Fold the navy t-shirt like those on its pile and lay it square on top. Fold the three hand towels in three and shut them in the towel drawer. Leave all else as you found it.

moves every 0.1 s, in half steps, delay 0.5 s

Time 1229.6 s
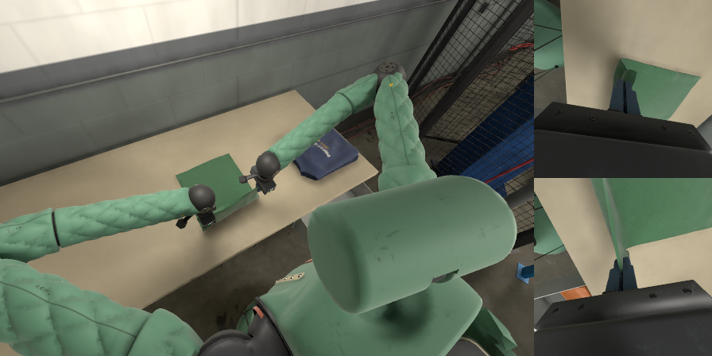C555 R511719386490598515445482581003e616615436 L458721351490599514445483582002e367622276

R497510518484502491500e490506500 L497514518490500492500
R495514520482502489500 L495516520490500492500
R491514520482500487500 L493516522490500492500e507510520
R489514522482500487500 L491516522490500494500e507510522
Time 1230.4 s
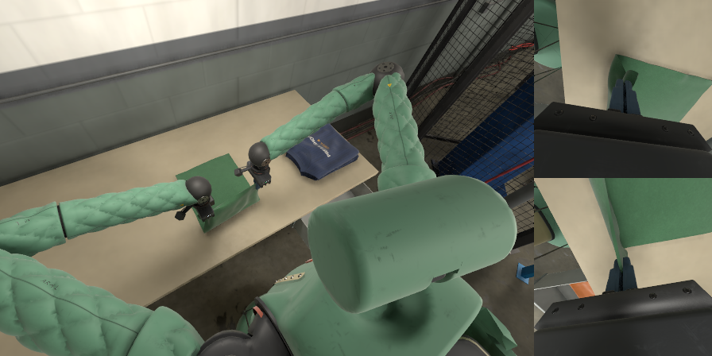C555 R509723392501600498444502583003e615615436 L457726357497600505444495583002e368624280

R483514529482500489500 L487512524494500494500
R485516529482500489500 L489514522494500494500
R485516527482500489500 L489516522494500496500
R487516524482500487500 L489516522494500496500
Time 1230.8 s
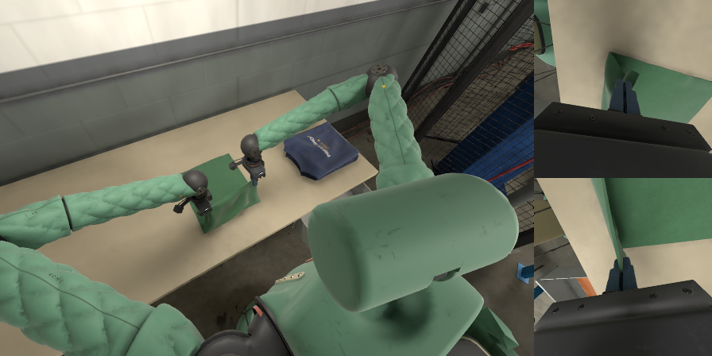C555 R506727398510598485445518582003e611618437 L455730362501600499444502583002e370625284

R489518522482500487500 L489516520494500496500
R489520522480500487500e448534502 L491518518496500496500
R489524520479500485500 L491520516496500498500
R487524520479500485500 L489522516496500498500e511520524
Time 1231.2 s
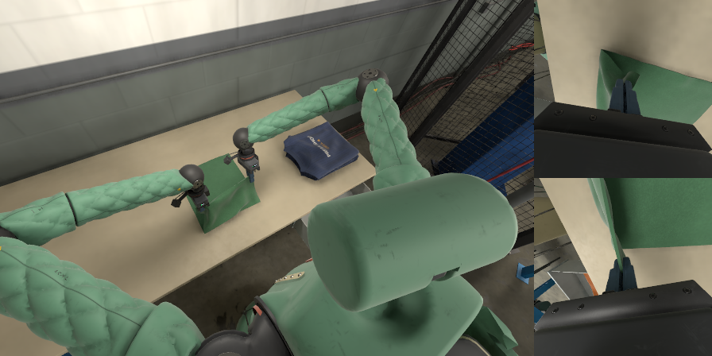C555 R503731404519594472447534578003e606623437 L452734368505600494445508583002e370628286

R489526518479500485500 L489522518496500496500e511518524
R491528518477500485500 L491524518496498496500
R491530516478500487500 L492524514496500496500
R489528516480500487500 L492524514496500498500
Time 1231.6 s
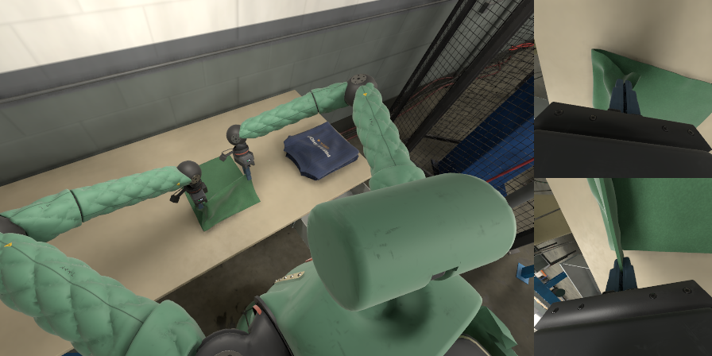C555 R500736410528586458452550572003e599629438 L450738373507599490445512583002e372631289

R492528514484500487500 L492524512496500498500
R494522510486500488500 L494518510496500498500
R496516508488500492500e452536490 L494514508
R496514504490500494500 L496512504498500498500
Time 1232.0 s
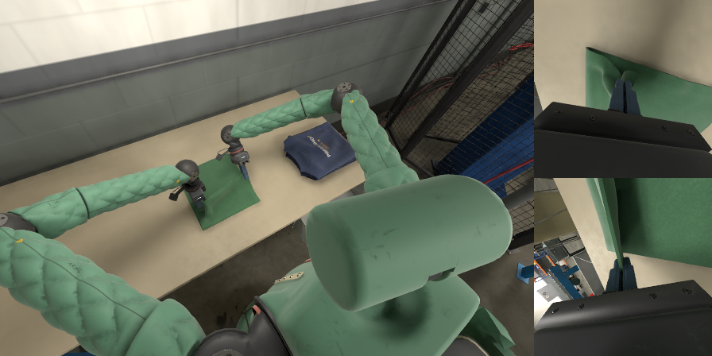C555 R497741414536576447457564563003e589637437 L447743376509599487445516582002e373634293

R498508504494500496500 L498508502
R500504502496500496500
L502500500
R502500498
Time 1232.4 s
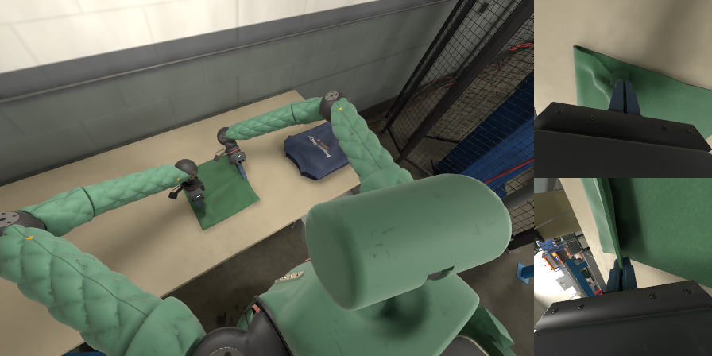C555 R495747417542565437464576554003e581646436 L445748380511598484445519581002e375637295

hold
hold
hold
L500496498
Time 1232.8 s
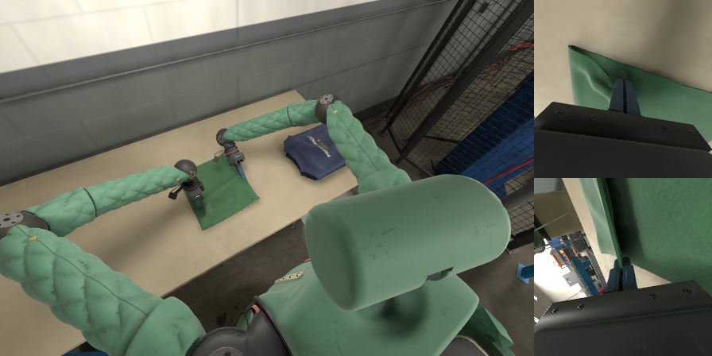C555 R494750419545560433467580550003e577649435 L445751380512598483445520581002e375639296

L500494498
L500494500502500502500
L500492500504500504500
L498490500506500504500
L496490502506500504500
L496490502508500506500
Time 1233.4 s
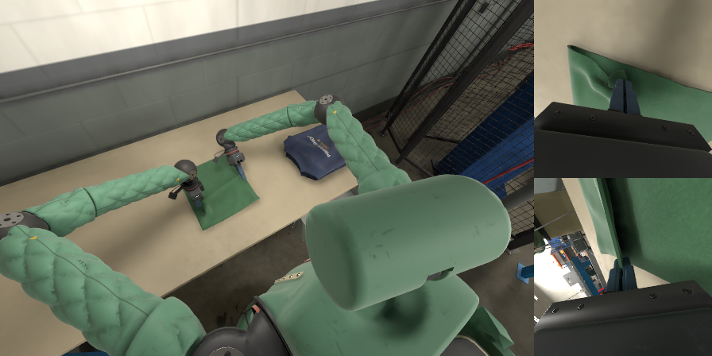C555 R494750418545560434467580550003e577650435 L444751381512598483445520581002e375639296

L496490502508500508500
R502496500 L496490502510500508500e502490506
L496492504510500506500e504494508
L494492504510500506500e502498504
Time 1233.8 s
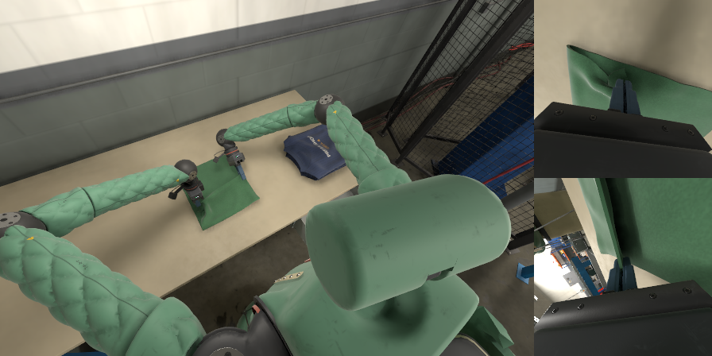C555 R494750418545560434467580550003e577650435 L444749381509599487445516582002e375638295

L496494502510500508500e502502504
L496496502510500508500
R500496500 L494496506510500508500
L494498506510500508500
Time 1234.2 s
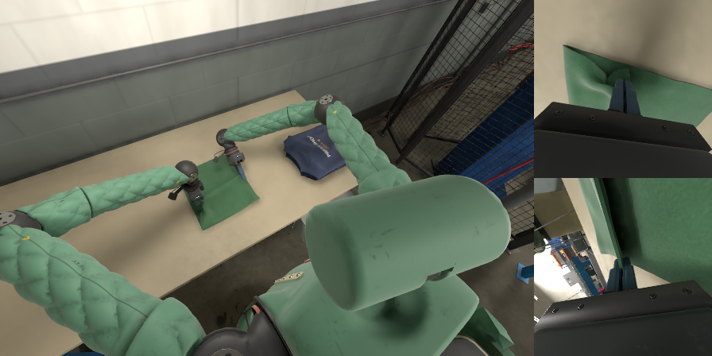C555 R494750419545560434467580550003e577650435 L443748382504600494445508583002e374636295

L494498506510500508500
L494498504510500508500
L494500504510500508500
L496502504510498508500
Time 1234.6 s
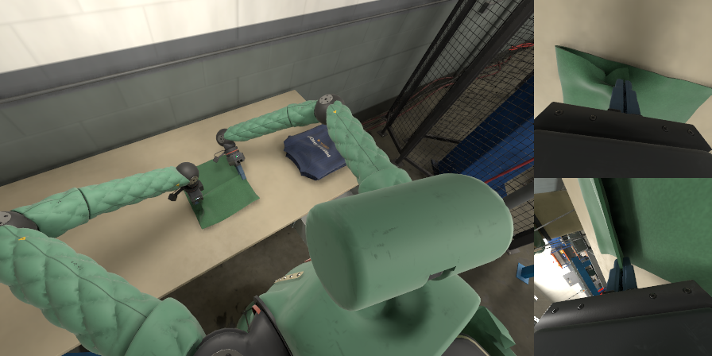C555 R494750419545560434467580550003e577649435 L442747383500600501445499583002e374634293

L498502502510500506500
L500504500508500506500
L502506498506500506500
R502498500 L504510496506500504500
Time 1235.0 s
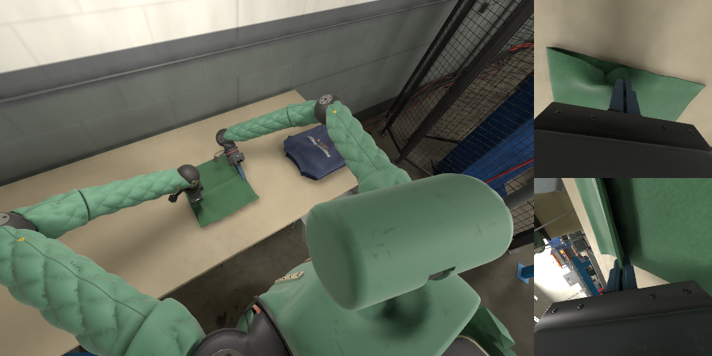C555 R494750419545560433467580550003e576650435 L440747385495600507445492583002e373634293

L504512494504500504500
L502508494
L502504498502500502500
hold
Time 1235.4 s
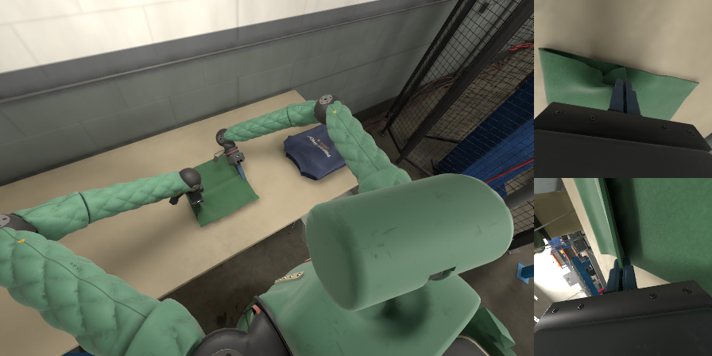C555 R494750419545560433467580550003e576650435 L440749386491599514445483582002e373634292

hold
hold
R502496500500498500511 L500498498500500500512
hold
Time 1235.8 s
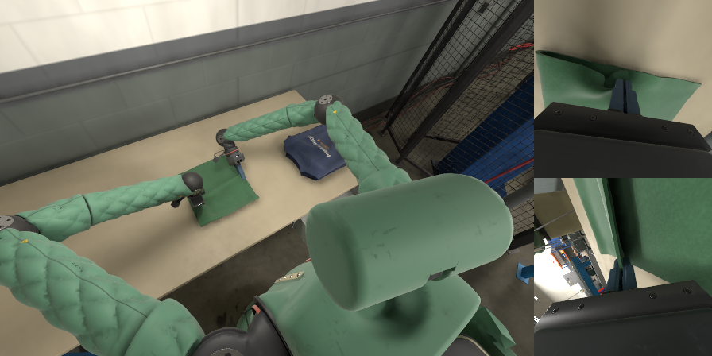C555 R494750419545560433467580550003e576650435 L440751385489598516445480581002e373636292

R502496498500500500500
hold
R502496500500500500508 L502496498500500502512
R500496500
R500494500
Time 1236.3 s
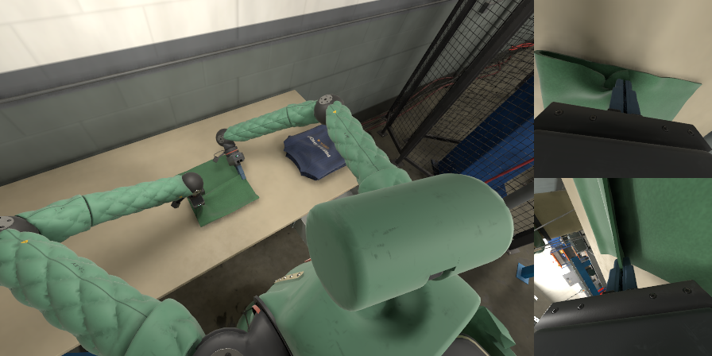C555 R494750419545560434466580550008e576650435 L440752385489598517445480581005e373637292

L502496500
hold
L502496498
hold
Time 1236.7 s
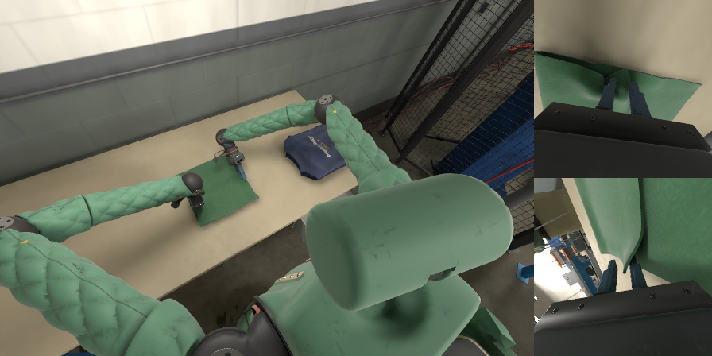C555 R494750419545560434466580550022e576650435 L440752385488598517446480581026e373637292

hold
R500498500 L502496500
R498498504 L502494500
R496496506502500502500 L502490498
R494496510 L500486498500500498500
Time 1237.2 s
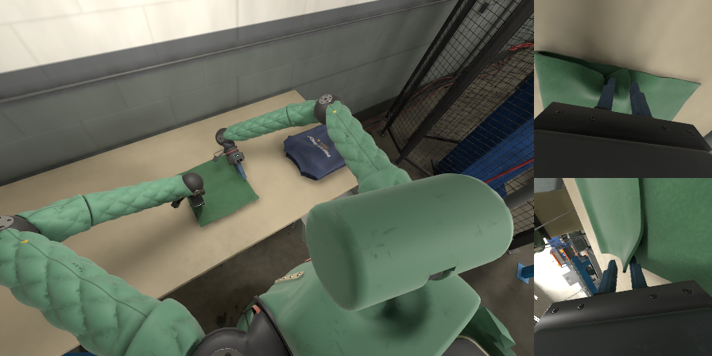C555 R494749419545560434466580550022e576649435 L440751385488598517446480581026e373637292

R492496514502500502500 L500482500
R489494518504500502503 L500480500498500498500e504490510
R487492522504502504500 L500478500
R485490529506502506504 L500476502498500498503
R483490531510500508500e476496495 L498474506496500496500
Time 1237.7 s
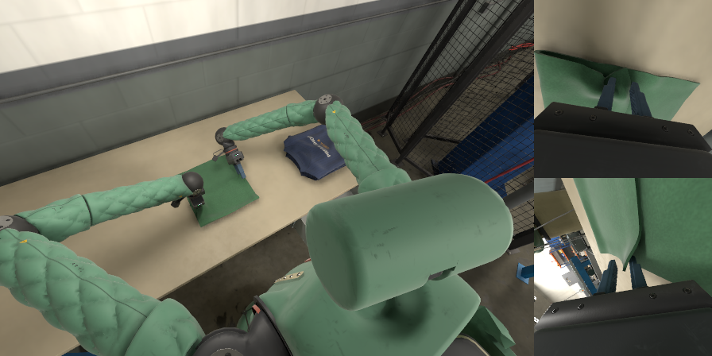C555 R493749420545561434466580550022e576650434 L440750385488598517446480581026e373636292

R479484531516500511500 L494472512496500496505
R479478535522500513500 L487470520496500496500
R479474535525500515505 L481472531494500496500
R479474535527500517500 L475472541494500496500
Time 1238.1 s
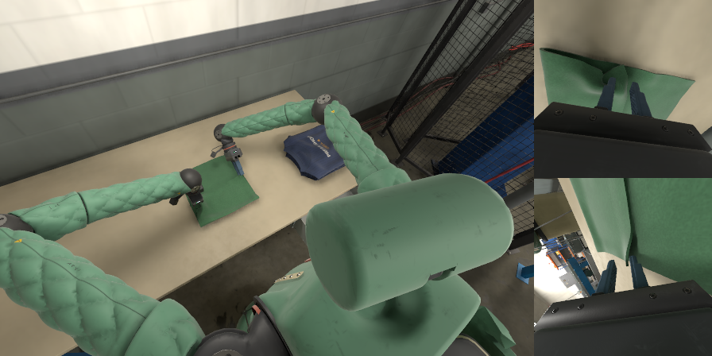C555 R490749425543563435465578552026e574649434 L440747385490598516445481582026e373633292

R479472537527500519500e500470502 L472474547494500498504
R479476537527500519500e496474502 L470478549494500498500
R479480535525500517504e496478500 L470482549494500496500
R481490531525500517500 L472490545496498496500
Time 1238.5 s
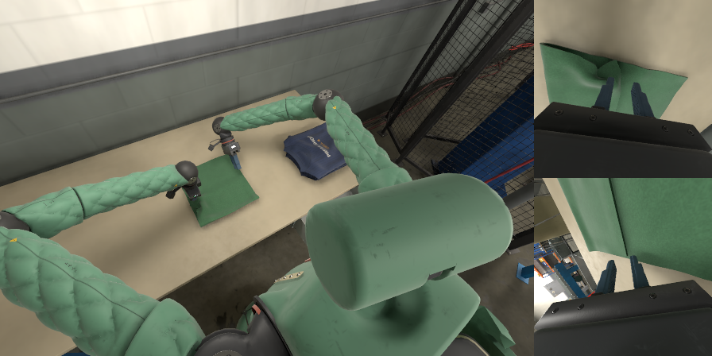C555 R486746432537574444459567562031e574644435 L437741389493599512445486582031e373630292

R481490533527500517500 L473494543496500496500
R485500529525500515500 L475504537496500498500e519514537
R483500529523500515503 L475508537496500498503
R483504527523500517500 L477512537
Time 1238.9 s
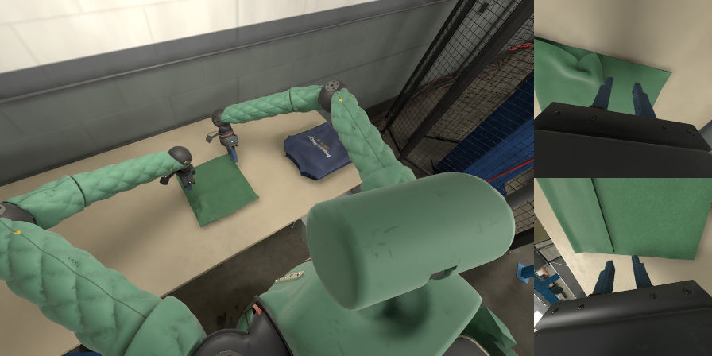C555 R481741440527588460451548573035e577636436 L431737399495600507445491583035e375628295

R485508525523500517500 L477518535498500498504
R487508522520500513500 L479518531498500498500
R489508518518500511500e484502499 L481518527498500498500
R490508514516500509500e484504499 L485518521
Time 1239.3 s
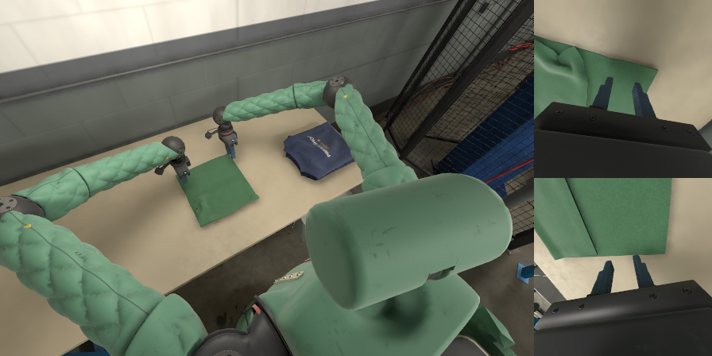C555 R477740447516596476447528580038e580631437 L425737408498600504444495583035e377629300

R494504510512500508503 L488514514498500500500
R496502504508500506500 L494508510
R498500502 L498504506
R500500500502500502500 L498500502
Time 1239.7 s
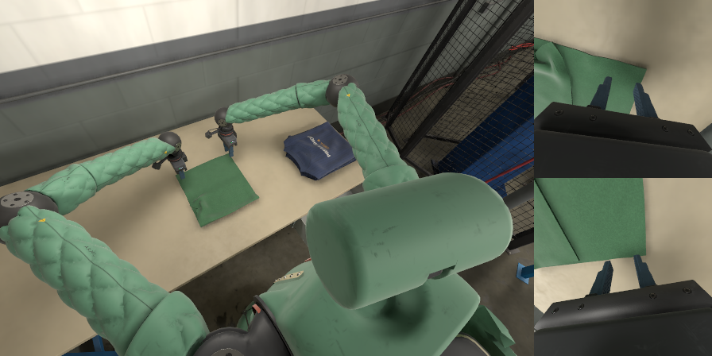C555 R473743453505599491444510582038e583630437 L420741416500600501444499583039e380633305

hold
hold
hold
hold
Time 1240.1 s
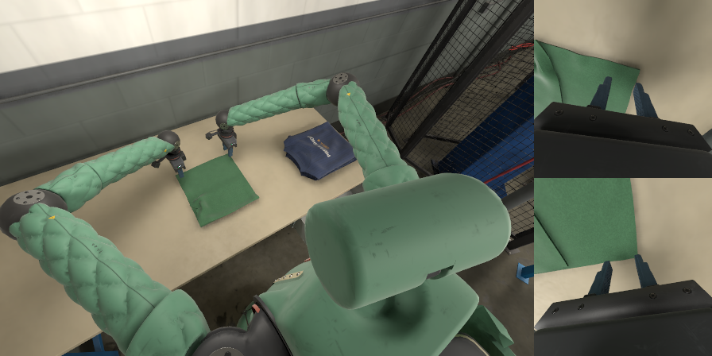C555 R472744455500600499444501583041e583628437 L418744419500600500444500583039e382636308

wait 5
R502502498 L500502496
R502510498 L500510496
R502520498 L500520496
R502528498 L500530496
R504532496 L500534494
R504532496 L500530496
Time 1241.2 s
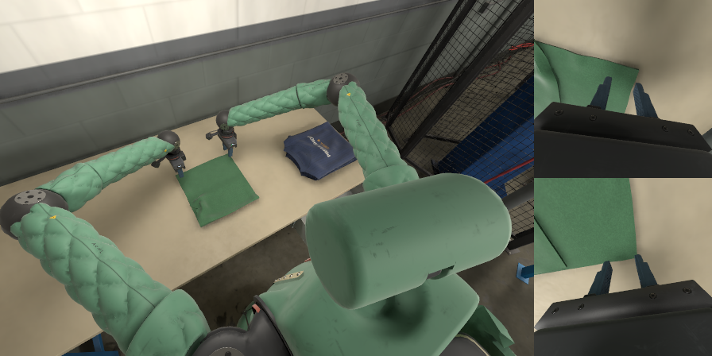C555 R472745455500600500444500583041e583629437 L417745420500600500444500583039e382636309

R502524498e476524495 L500522496500500500500
R502514498e476520497 L500514496
R500504498502500500500 L500504498e510518512
Le510518514
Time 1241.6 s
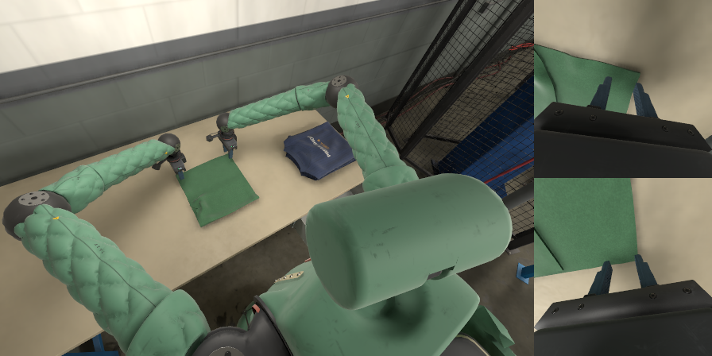C555 R472749455500600500444500583041e582632437 L417749419500600500444500583039e382639309

R500492498500500500497 L500492500
hold
hold
hold
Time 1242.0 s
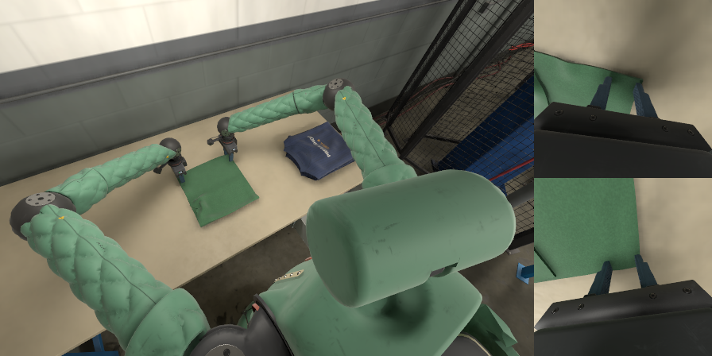C555 R472754455500600500444500583041e581634437 L417755419500600500444500583039e383641310

hold
R500498498
R500500498 L500500498
R502502498500500500503 L500504498
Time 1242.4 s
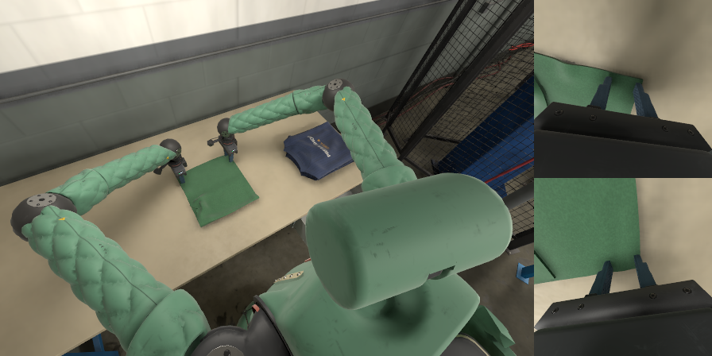C555 R472755455500600500444500583038e581634437 L417755419500600500444500583039e383642310

R502504498 L502504498
R502504498 L502504498
R502504498502500500497
hold
R500504498500500500500
hold
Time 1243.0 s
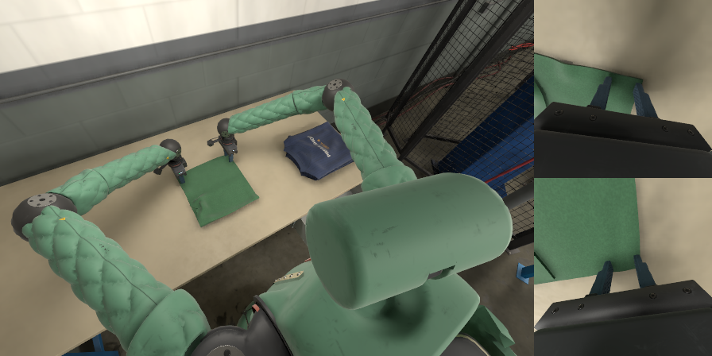C555 R472756455500600500444500583038e580635436 L417756419500600500444500583039e383642310

hold
R502504498500500500497 L502504498500500500495
R504502496 L502504496
R504502494500500500495 L504502494500500500490
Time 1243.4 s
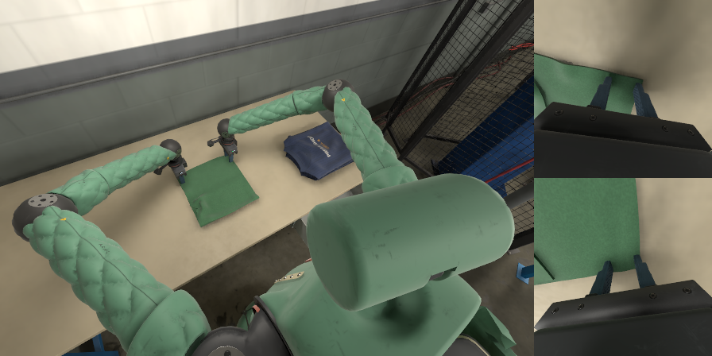C555 R472756455500600501444499583038e580635436 L417756419500600500444500583039e383643310

R504504494 L504502494
R506502494500500500496 L504504494500500500496
R506502492 L504502492
R506504492500500500495 L504502492500500500495
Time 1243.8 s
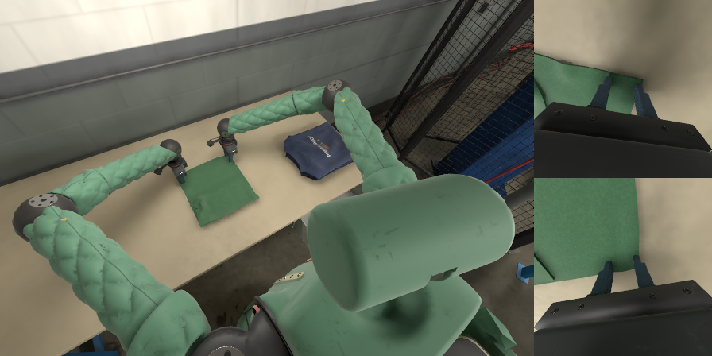C555 R472756455500600500444500583035e580635436 L417756419500600500444500583039e384643310

L504504492
R506502494500500500495 L504504492500500500496
R506502494 L504502492
R506504494500500500495 L504502492500500500495
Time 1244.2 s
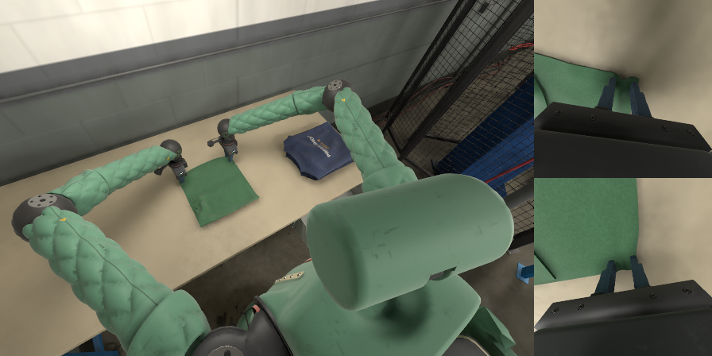C555 R473756454500600500444500583026e581635437 L417756418500600500444500583026e383643310

R506504494 L504504492
R506504492500500498494 L504504492500500500494
R506502492500500498494 L504504492498500500494
L504504494
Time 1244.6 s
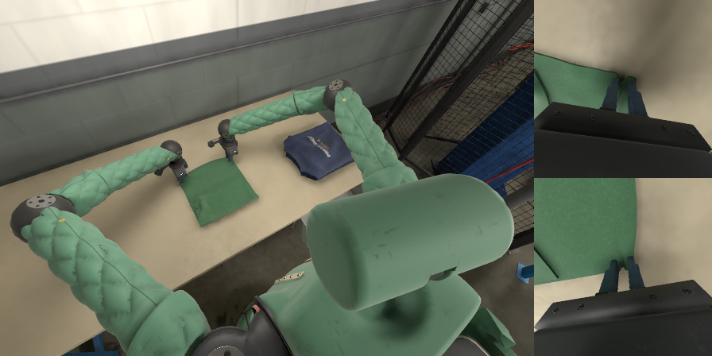C555 R473756454500600500444500583017e581635437 L418756417500600500444500583017e383642309

R504504496
hold
L502502494500500500490
hold
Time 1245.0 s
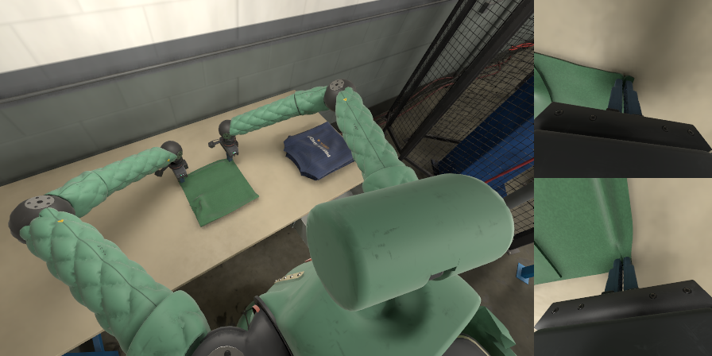C555 R474756453500600500444500583005e582635437 L419756416500600501444500583005e382642309

hold
hold
R504500496 L502500496
R504496496502500500500 L502496496
